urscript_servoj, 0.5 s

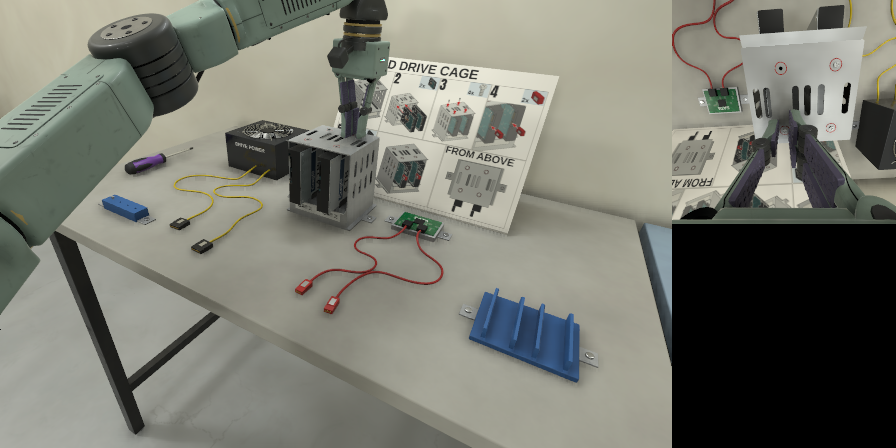R joints -18 109 81 50 81 109 155, 857 -94 165, 0 0 -100, 17 98 0, 12. Torso joints 570. Base. Camera 202 -330 368, 80 32 -51, 40 -92 4
servoj([-0.3106, 1.8986, 1.4142, 0.8659, 1.4123, 1.8987, 2.7094])
rq_move(230)
set_torso([0.570])
set_base([0.000, 0.000, 0.0000])

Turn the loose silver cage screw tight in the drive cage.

servoj([-0.2895, 1.9179, 1.4576, 0.8343, 1.3792, 1.8847, 1.6945])
set_base([0.000, 0.000, -0.0001])
